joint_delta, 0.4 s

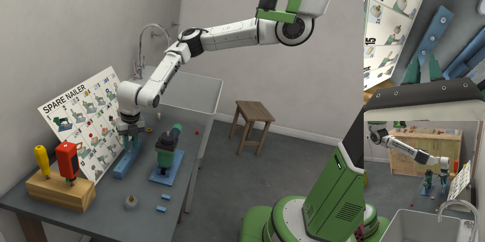R joints 12 73 -113 90 71 -68 -47, 802 255 84, 0 0 -100, -73 -68 0, 23. Torso joints 564. Base. Camera 465 900 657, 19 -83 -52, -95 -29 11

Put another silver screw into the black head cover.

R496490497487495506496500 B500500500
